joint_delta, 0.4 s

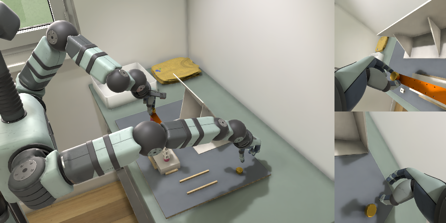R joints 104 7 20 41 8 -29 -31, 732 -181 814, 0 0 -100, 96 29 0, 39, tips 12 13 105, 20 65 105, 5 65 105, -8 34 55. L joints 146 -14 49 93 74 -35 49, 477 55 958, 0 0 -100, -57 -82 0, 13, tips 13 -21 105, 13 -57 106, 5 -36 63, -8 -34 55. Torso joints 613. Base. Camera 187 -862 1629, 29 76 -58, 91 -40 -7

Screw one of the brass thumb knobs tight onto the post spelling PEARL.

R500500500501500500500499t500500500i500500500m500500500r500500500 L506515507525483524488487t500495499i500505499m500500497r500500498 B500500500
